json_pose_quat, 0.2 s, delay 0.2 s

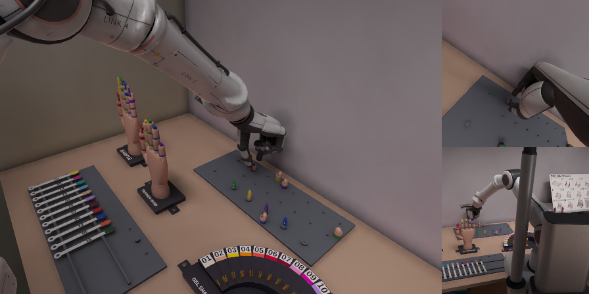R 758 397 55, 6 2 -100, 96 29 6, 9, tips 21 45 176, 22 87 178, 9 62 106, -14 57 94, -31 55 85. Base. Camera 372 -213 548, 34 77 -54, 92 -40 2
{"arm": {"position": [0.758, 0.397, 0.055], "rotation": [0.016, 0.595, 0.803, 0.026], "gripper": 0.009, "thumb": [0.021, 0.045, 0.176], "index": [0.022, 0.087, 0.178], "middle": [0.009, 0.062, 0.106], "ring": [-0.014, 0.057, 0.094], "little": [-0.031, 0.055, 0.085]}, "base": [0.000, 0.000, 0.000]}

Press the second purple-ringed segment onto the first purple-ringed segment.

{"arm": {"position": [0.758, 0.397, 0.035], "rotation": [0.016, 0.595, 0.803, 0.027], "index": [0.021, 0.088, 0.178], "little": [-0.029, 0.056, 0.084]}}
